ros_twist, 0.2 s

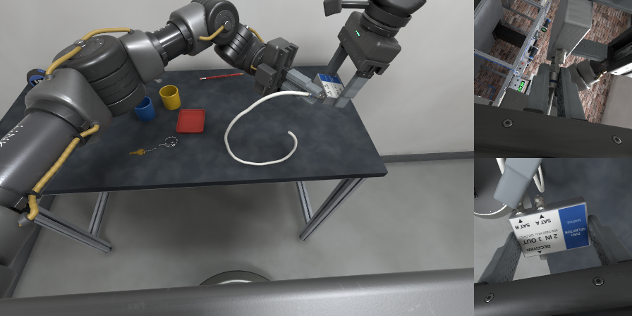R 491 -228 1045, -1 22 -98, 100 0 -1, 74. L 467 -173 1050, -71 -69 -10, 6 -20 98, 10. Camera 122 -4 1344, 57 -3 -82, -6 -100 0

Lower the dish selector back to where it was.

right_twist: {linear: {x: 0.000, y: 0.000, z: 0.000}, angular: {x: 0.00, y: 0.00, z: 0.00}}
right_gripper: {position: 0.065}
left_twist: {linear: {x: -0.004, y: -0.004, z: 0.000}, angular: {x: -0.04, y: -1.91, z: -0.38}}
left_gripper: {position: 0.000}
